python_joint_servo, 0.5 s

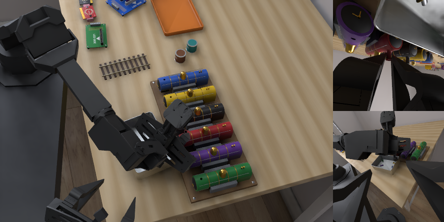R joints 56 -3 121 -16 -8 -161, 334 -54 167, 49 79 -36, 83 -55 -6, 66. L joints 56 47 54 -53 92 99, 489 126 67, 59 57 -58, -65 76 8, 10. Camera 373 -317 836, 9 55 -83, 100 -9 5
right.servo_j([0.974, -0.051, 2.119, -0.272, -0.136, -2.818])
right.gripper.move(0.066)
left.servo_j([0.976, 0.815, 0.946, -0.930, 1.598, 1.720])
left.gripper.move(0.010)

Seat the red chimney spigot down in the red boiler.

left.servo_j([0.975, 0.815, 0.947, -0.927, 1.591, 1.717])
left.gripper.move(0.026)
